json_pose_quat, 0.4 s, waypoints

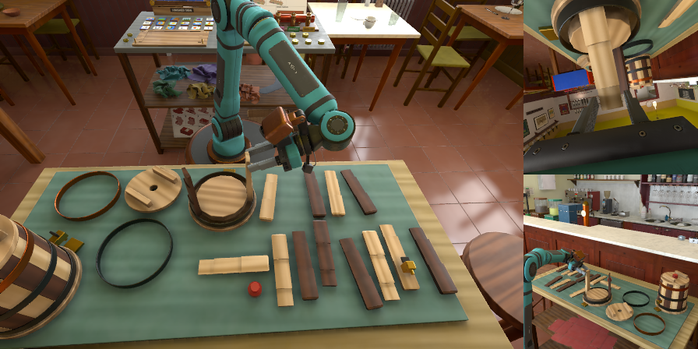R 585 332 194, 42 -84 -34, 89 45 -1, 46. Base. Camera 1002 485 661, -62 -18 -76, -32 95 3
{"arm": {"position": [0.585, 0.332, 0.194], "rotation": [0.490, 0.427, 0.697, -0.304], "gripper": 0.046}, "base": [0.000, 0.000, 0.000]}

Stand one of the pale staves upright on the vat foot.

{"arm": {"position": [0.584, 0.332, 0.196], "rotation": [0.327, 0.486, 0.786, -0.199]}}
